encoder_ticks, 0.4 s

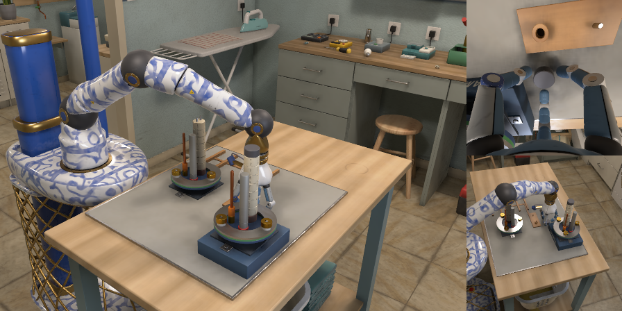R joints 2 52 28 71 -25 64 -25, 617 137 859, -1 -1 -100, 59 81 -1, 46, tips 0 -31 147, 27 15 147, -27 16 146. Torso joints 487. Base. Camera 1201 -725 1538, -54 71 -45, 79 61 1
2067,2643,2370,2853,1762,2773,1761,46,0,-31,147,27,15,147,-27,16,146,487,0,0,2048

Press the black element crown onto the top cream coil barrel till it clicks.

2067,2645,2368,2858,1761,2765,1763,43,0,-28,147,24,14,147,-25,14,147,487,0,0,2048
